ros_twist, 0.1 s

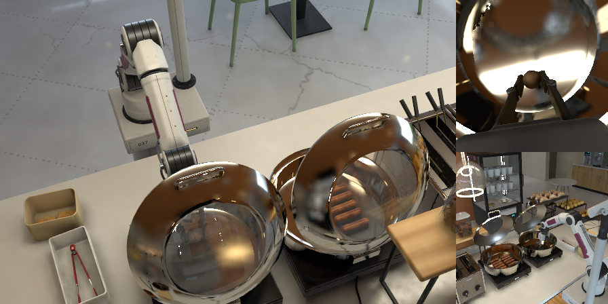R 619 -13 103, 17 0 -99, -2 -100 0, 40. Camera 1410 -172 1390, -62 21 -76, 35 94 -2

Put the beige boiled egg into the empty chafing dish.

twist: {linear: {x: 0.000, y: 0.000, z: 0.000}, angular: {x: 0.00, y: 0.00, z: 0.00}}
gripper: {position: 0.062}
